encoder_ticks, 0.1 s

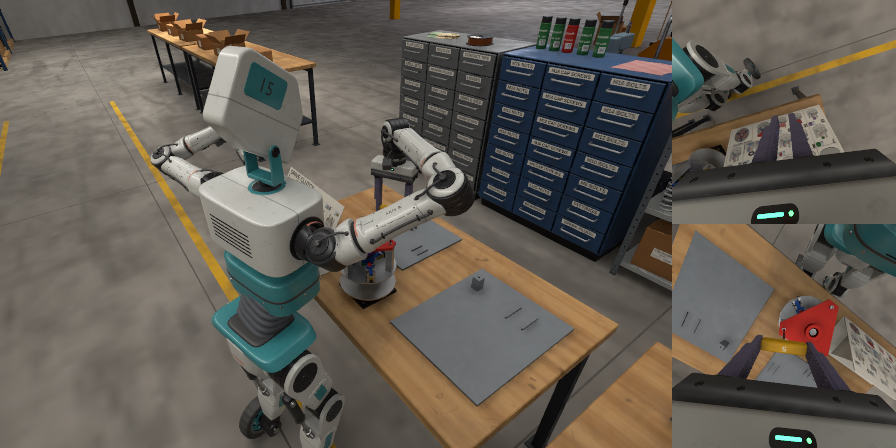R joints 132 45 -106 109 -57 94 49, 382 -189 1136, 0 1 -100, -22 98 1, 79. L joints 80 93 -49 132 -68 112 -160, 262 375 1082, 0 0 -100, 40 92 0, 19. Torso joints 385. Base. Camera -476 -783 1789, 59 58 -56, 68 -74 -5
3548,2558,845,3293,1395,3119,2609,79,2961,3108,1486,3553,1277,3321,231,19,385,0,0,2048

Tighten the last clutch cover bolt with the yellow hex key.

3583,2549,798,3293,1413,3096,2917,68,2961,3108,1486,3553,1276,3321,231,19,385,0,0,2048
